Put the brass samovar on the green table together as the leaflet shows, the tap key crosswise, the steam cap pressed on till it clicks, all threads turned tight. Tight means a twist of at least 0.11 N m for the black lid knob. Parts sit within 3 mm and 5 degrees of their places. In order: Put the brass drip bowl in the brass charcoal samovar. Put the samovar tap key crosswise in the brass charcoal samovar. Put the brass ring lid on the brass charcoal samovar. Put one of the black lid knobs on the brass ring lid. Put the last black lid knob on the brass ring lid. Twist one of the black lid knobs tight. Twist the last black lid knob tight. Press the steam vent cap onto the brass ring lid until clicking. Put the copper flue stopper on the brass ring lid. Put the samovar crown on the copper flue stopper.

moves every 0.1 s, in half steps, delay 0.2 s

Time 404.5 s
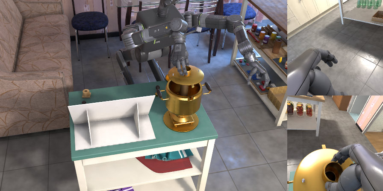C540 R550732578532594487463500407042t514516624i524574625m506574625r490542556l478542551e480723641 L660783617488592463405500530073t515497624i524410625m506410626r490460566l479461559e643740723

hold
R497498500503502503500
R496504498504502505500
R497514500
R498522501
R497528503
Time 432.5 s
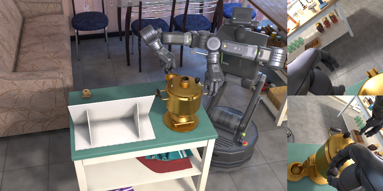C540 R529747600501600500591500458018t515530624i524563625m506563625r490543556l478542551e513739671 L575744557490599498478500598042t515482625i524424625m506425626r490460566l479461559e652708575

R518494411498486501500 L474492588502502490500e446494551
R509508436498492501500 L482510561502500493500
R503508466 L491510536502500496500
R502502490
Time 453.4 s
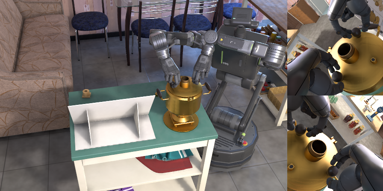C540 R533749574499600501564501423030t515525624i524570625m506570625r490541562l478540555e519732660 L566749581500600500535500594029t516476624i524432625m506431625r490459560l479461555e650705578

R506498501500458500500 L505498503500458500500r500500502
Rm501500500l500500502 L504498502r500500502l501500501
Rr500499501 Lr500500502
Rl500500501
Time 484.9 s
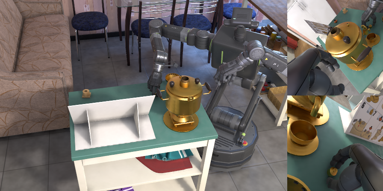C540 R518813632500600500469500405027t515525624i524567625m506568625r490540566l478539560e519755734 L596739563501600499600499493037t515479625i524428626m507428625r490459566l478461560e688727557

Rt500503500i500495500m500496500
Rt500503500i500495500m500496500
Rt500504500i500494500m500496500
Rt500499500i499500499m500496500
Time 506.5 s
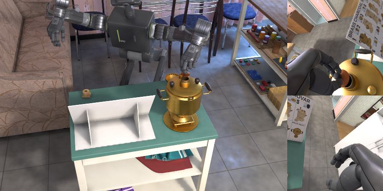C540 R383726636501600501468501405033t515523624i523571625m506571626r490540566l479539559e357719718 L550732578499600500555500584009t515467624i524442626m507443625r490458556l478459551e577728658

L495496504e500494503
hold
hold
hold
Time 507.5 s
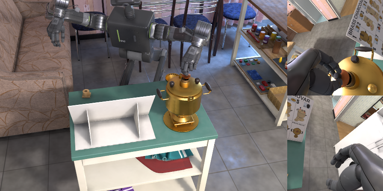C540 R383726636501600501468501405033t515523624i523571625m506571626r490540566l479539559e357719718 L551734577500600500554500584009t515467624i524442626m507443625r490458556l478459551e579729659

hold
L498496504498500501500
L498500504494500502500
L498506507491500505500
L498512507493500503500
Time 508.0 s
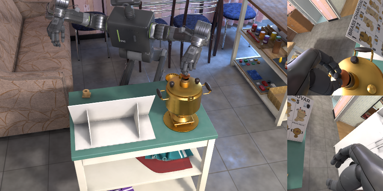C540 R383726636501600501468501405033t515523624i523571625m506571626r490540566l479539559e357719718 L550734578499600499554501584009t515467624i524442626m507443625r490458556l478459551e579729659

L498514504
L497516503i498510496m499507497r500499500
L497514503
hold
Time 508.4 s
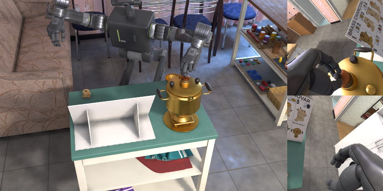C540 R383726636501600501468501405033t515523624i523571625m506571626r490540566l479539559e357719718 L550737578498600496554505584009t515467624i524442626m507443625r490458556l478459551e583732661

L500498503
hold
hold
Lt501488497i498508498m500506498
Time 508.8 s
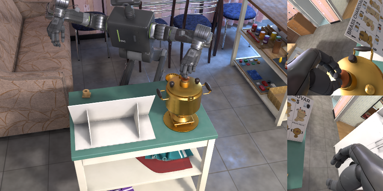C540 R383726636501600501468501405033t515523624i523571625m506571626r490540566l479539559e357719718 L550738578498600495554505584009t515467624i524442625m506443625r490457556l478459551e584734661

Lt500496499i499503499m500502499
Lt500501500i500499500m500499500
Lt500501500
Lt500501500i500498500m500498500
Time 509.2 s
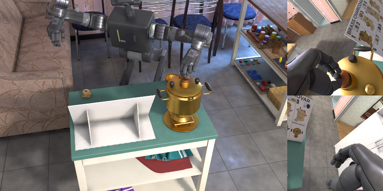C540 R383726636501600501468501405033t515523624i523571625m506571626r490540566l479539559e357719718 L550738578498600496554505584012t515468624i524441626m506442626r490457556l478459551e583734661

Lt500502500i500498500m500498500
Lt500506500i500493500m500492500r500501501l500501501
Lt500507500i500493500m500491500r500500503l500501504
Lt500504500r500501504l500501503
Lt501500500r500503505l501501505
L498494504m500500499r500503504l501501504
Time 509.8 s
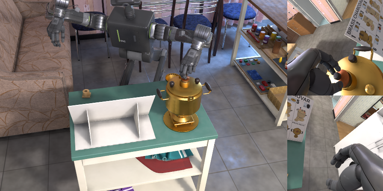C540 R383726636501600501468501405033t515523624i523571625m506571626r490540566l479539559e357719718 L550738578498600496554505584025t514474624i524434626m506434626r490458557l478459553e584734661

L498478504r500502504l501501504
L498462507r500500502
L498458523500502500500r500500502
L496468537500504500500l500500501
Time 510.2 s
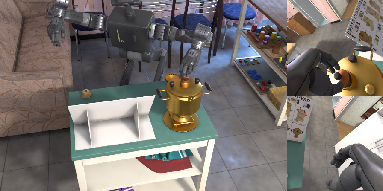C540 R383726636501600501468501405033t515523624i523571625m506571626r490540566l479539559e357719718 L550737578498600496554505584027t515474624i524432626m506432625r490461563l479461558e583733661

L497480528500504500500r500499502
hold
hold
hold
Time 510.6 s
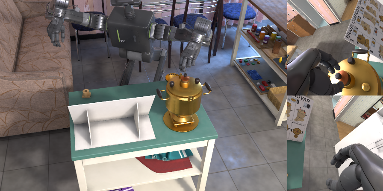C540 R383726636501600501468501405033t515523624i523571625m506571626r490540566l479539559e357719718 L550731583497600495556505583027t515474624i524432626m506432625r490460565l478461560e583731662

L498498504t500502501i500496500m500499501
Lt499516502i500480499m500489501r500501505l501500501
Lt497537498i499460494m500468498r498491529l501500515
Lt498549488i498454487m499452490r495455547l497479540
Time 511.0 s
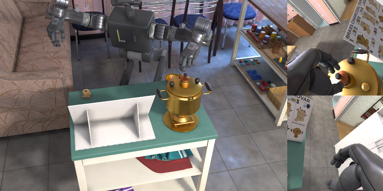C540 R383726636501600501468501405033t515523624i523571625m506571626r490540566l479539559e357719718 L550731583497600496556505583028t515474624i524431626m506432625r490460566l478461560e583731662

Lt499543483i497463485m498453484r496422534l492437538
Lt499527484i498477487m498471486r497426508l489417506
Lt502512490m499486491r502458493l493442487
Li500495496r502480491l500478485
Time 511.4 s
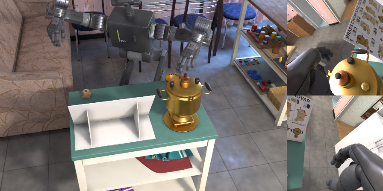C540 R383726636501600501468501405033t515523624i523571625m506571626r490540566l479539559e357719718 L550731583497600496556505583096t513524616i522382615m505384617r485417615l475438603e583731662

Lt502501498r502491495l501493492
L498502517499504498500t501494506i500506506m500506506r501504504l503505505
L496514542499510498500t500488510i500512510m500512510r501512510
L495524566502516499500t500488509i500513510m500512510r500512509
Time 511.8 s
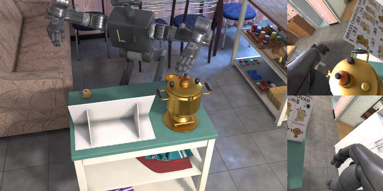C540 R383726636501600501468501405033t515523624i523571625m506571626r490540566l479539559e357719718 L550731583497600496556505583096t515536607i521370607m504370608r487370605l470380589e583731662

L493532586503522500500t500491505i500507505m500506504r500505504l500504503
L489538594503526500500t500498502i500502501m500501500r500503502
L489542597502526499500t500502498i500503501m500502500
L489546594502526499500t500504497i500502501m500503502
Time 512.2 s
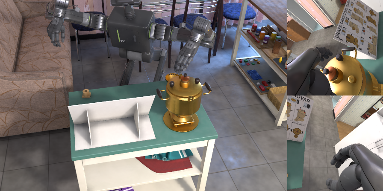C540 R383726636501600501468501405033t515523624i523571625m506571626r490540566l479539559e357719718 L549736595498600496565504576096t515524617i521383618m504382619r487382615l472386595e591737668

L489550594503526500500t500500499
L491554590503526500500t500497502
L491556587503526500500t500496503i500501500
L490560583502526499500t500493503i500505502m500503501
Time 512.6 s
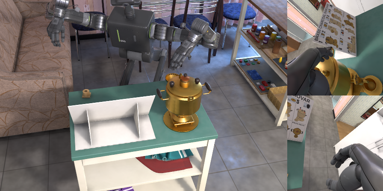C540 R383726636501600501468501405033t515523624i523571625m506571626r490540566l479539559e357719718 L547746614498600497578503563096t515525615i521385619m504384620r488384616l472388596e600746680

L490564583502526499500t500499500i500499500m499500500
L490568580503526500500i500498500e520534559
L492570579503526500500m500498499e516538561
L491572574502526499500e512534560
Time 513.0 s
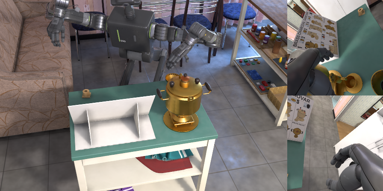C540 R383726636501600501468501405033t515523624i523571625m506571626r490540566l479539559e357719718 L545759631499600498588502548096t515519619i521387620m504386621r488384616l472388596e606753693

L492572573502526499500t501501500e511528564
L492572563502524499500e507524556
L494564543502518499500t499500500e504518543
L496546524502512499500t499500500e503512526
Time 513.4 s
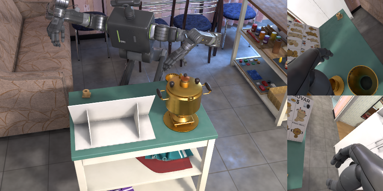C540 R383726636501600501468501405033t515523624i523571625m506571626r490540566l479539559e357719717 L544775647500600499595500530096t515521618i521385619m504384620r488384616l472388596e609760707

L499522511
hold
hold
hold
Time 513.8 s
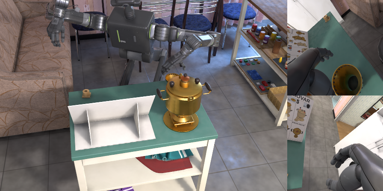C540 R383726636501600501468501405033t515523624i523571625m506571626r490540566l479539559e357719717 L543785653501600500598499521096t515521618i521385619m504384620r488384616l472388596e609763713

hold
hold
L500498500
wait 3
L498516504
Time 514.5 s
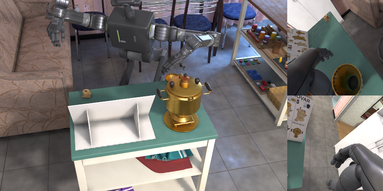C540 R383726636501600501468501405033t515523624i523571625m506571626r490540566l479539559e357719717 L543785653501600500598499521096t515521618i521385619m504384620r488384616l472388596e609763713

L497536505498500501500
L498548504
L498548501t500498502i500505503m500503502r500503502l500504503
L498540501t500495503i500507504m500505503r500505503l500506505
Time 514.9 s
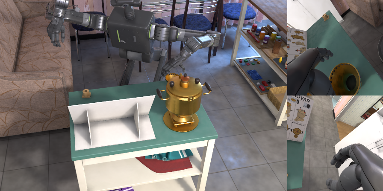C540 R383726636501600501468501405033t515523624i523571625m506571626r490540566l479539559e357719717 L543789653500600500598500521096t515522618i521385619m504384620r488384616l472388596e609763715

L498530504i500508504m500505503r500505503l500506505
L500514503t500494503i500507503m500505503r500505503l501505504
L500504503i500506502m500505502r500505503l501505503
Lt500496502m500505502r500505502l500504502
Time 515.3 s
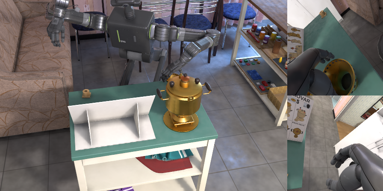C540 R383726636501600501468501405033t515523624i523571625m506571626r490540566l479539559e357719717 L543798653500600500598500521096t515518620i521391623m504389623r488388619l471393600e609763718

Lt500495502m500505501r500506501
Lt500495502i500506501r500505500
Li500507500m500505500r500504500l500499500
Lt500501500i500506500m500505500r500504500
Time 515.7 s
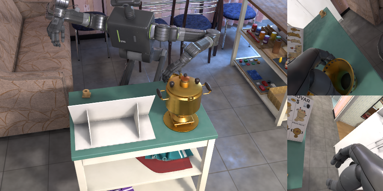C540 R383726636501600501468501405033t515523624i523571625m506571626r490540566l479539559e357719717 L543798653500600500598500521096t515513623i521397625m504395625r488395622l472398603e609763718

Li500499500m500505500r500505500
Lm500505500l500502501
Lm500505500r500505500l500503502
Li500502500m500501500r500505500l500504502
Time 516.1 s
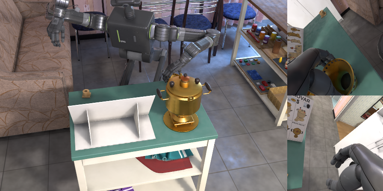C540 R383726636501600501468501405033t515523624i523571625m506571626r490540566l479539559e357719717 L543798653500600500598500521096t515512623i521401625m504402625r488402622l472397603e609763718

Lt500491502i500506501m500502500l501507503
Lt500481504i499510501m500504500
Lt500476504i499513502m500507500r500503500
L498492501r500504500
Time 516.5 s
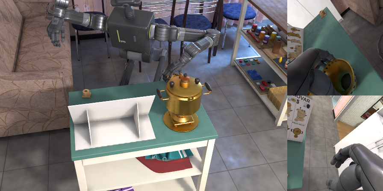C540 R383726636501600501468501405033t515523624i523571625m506571626r490540566l479539559e357719717 L543798653500600500598500521092t515510624i521403625m504403625r488406622l473406607e609763718

L499468498t500476504i500516501m500511500l499500500e500504487
L501440492500498500500r500505500e500502477
L501412476500488500500e501496460
L502400462500476500500t499474504i499513501m500509500
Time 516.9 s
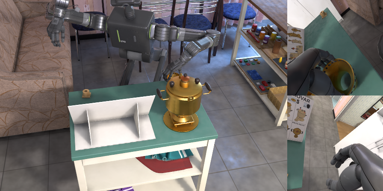C540 R383726636501600501468501405033t515523624i523571625m506571626r490540566l479539559e357719717 L543794653500600500598500522090t515510624i521405626m504405625r487407621l473411609e609763717

L504392451500470500500
L502396449500470500500
L501396445500468500500
L503396443500468500500
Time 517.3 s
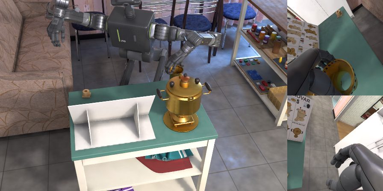C540 R383726636501600501468501405033t515523624i523571625m506571626r490540566l479539559e357719718 L544774644500600500593500537090t515510624i521405626m504405625r487408621l473411609e609760708

L505396442499470498500
L504396445499470498500
L503398443499470498500
L503402441500470500500
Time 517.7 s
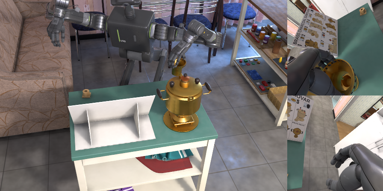C540 R383726636501600501468501405033t515523624i523571625m506571626r490540566l479539559e357719718 L545753632500600500582500557090t515510624i521405626m504405625r487408621l473411609e606752693

L505406434499470498500e458444436
L506410428499470498500
L507416420497468500500
L506426412499468498500t498474504r501504500
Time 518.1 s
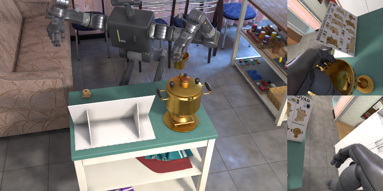C540 R383726636501600501468501405033t515523624i523571625m506571626r490540566l479539559e357719718 L546734618500600501568500574090t515510624i521405626m504405625r487408621l473411609e598742678

L508438406499470498500
L508444398499470498500
L508454393497468497500e423438457
L508464398497470497500
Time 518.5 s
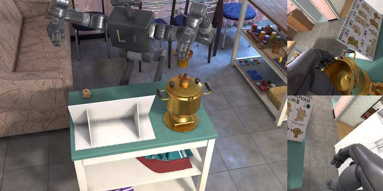C540 R383726636501600501468501405033t515523624i523571625m506571626r490540566l479539559e357719718 L547719599499600501550500587090t514510624i521405626m504405625r487408621l473411609e586730666

L508488421497478497500
L505510449496486498500
L505514475496492498500
L505504493
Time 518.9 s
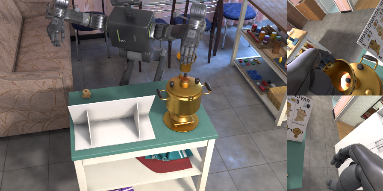C540 R383726636501600501468501405033t515523624i523571625m506571626r490540566l479539559e357718718 L548715580499600501533499594090t514510624i521405626m504405625r487408621l473411609e571718658

hold
hold
hold
hold
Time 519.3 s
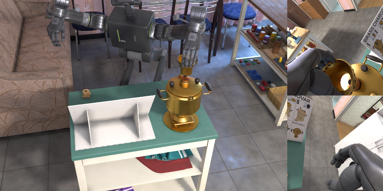C540 R383726636501600501468501405033t515523624i523571625m506571626r490540566l479539559e357718718 L549716578500600500531501595090t514510624i521405626m504405625r487408621l473411609e570719657

hold
L498496504
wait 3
L497502503503500500500t500475504m501509500
L496508501
L496516501502500499500
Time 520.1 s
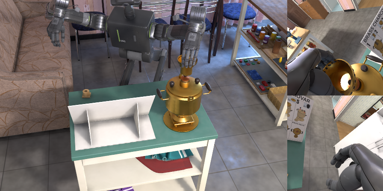C540 R383726636501600501468501405033t515523624i523571625m506571626r490540566l479539559e357718718 L549716578500600499531501595090t514510624i521405626m504405625r487408621l473410609e571719657

L497522503
L498530504
L498538504
L498544504
